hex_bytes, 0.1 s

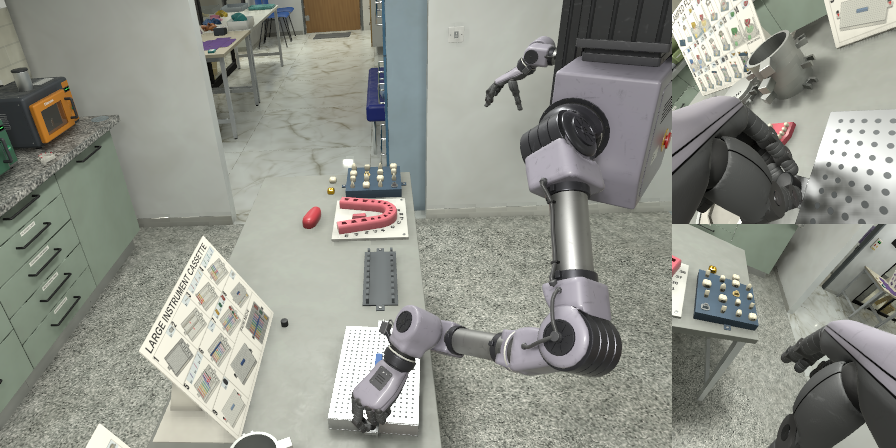R 547 614 1823, 0 100 0, -78 0 62, 96, tips 15 -12 123, 26 105 124, 5 106 125, -16 106 122, -40 102 103. L 2 891 735, -5 100 -5, 80 7 59, 10, tips 15 -34 124, 21 -58 125, 5 -61 125, -12 -43 56, -28 -39 51. Base. Camera 946, -4 50 87, 100 8 0

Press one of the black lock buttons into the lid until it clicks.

800800800800800800000800800800800800800800800800800800800800800800800800800800800800FFF800800800800800800800800800800800800800800800800800800
